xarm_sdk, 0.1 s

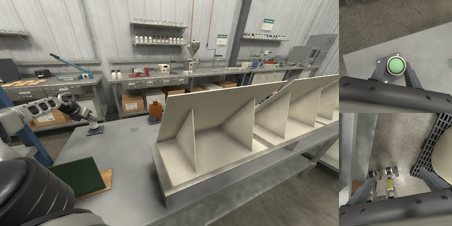R 400 -266 305, 0 0 -100, 0 -100 0, 110. L 293 793 86, 53 25 -81, 44 -90 0, 40. Base. Camera 112 55 445, 70 54 -47, 61 -79 0
right.set_servo_cartesian([400.2, -265.9, 305.3, -179.9, 0.0, 0.2])
right.set_gripper_position(850)
left.set_servo_cartesian([293.4, 792.9, 86.1, 179.8, -36.0, 25.9])
left.set_gripper_position(311)
base.move(0.0, 0.0, 0.0)

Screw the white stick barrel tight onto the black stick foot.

right.set_servo_cartesian([400.4, -265.7, 305.2, -179.9, 0.0, 0.2])
left.set_servo_cartesian([293.7, 793.1, 85.1, 180.4, -35.9, 16.6])
left.set_gripper_position(234)
